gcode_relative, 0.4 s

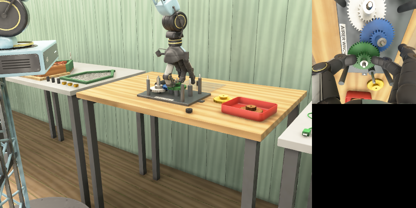R 679 157 66, 2 2 -100, 74 67 3, 34, tips 0 -30 158, 30 96 176, 0 27 160, -30 95 176. Base. Camera 354 -1092 387, 17 94 -30, 98 -19 -3

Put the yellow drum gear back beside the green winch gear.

G91 G1 X12.5 Y-7.4 Z42.4 A0.0 B-0.1 C1.4 S47.4
M100 (thumb) 0.0 -4.2 -0.1
M100 (index) 0.0 22.3 -13.2
M100 (middle) 0.0 4.8 0.1
M100 (ring) 0.0 24.4 -14.4
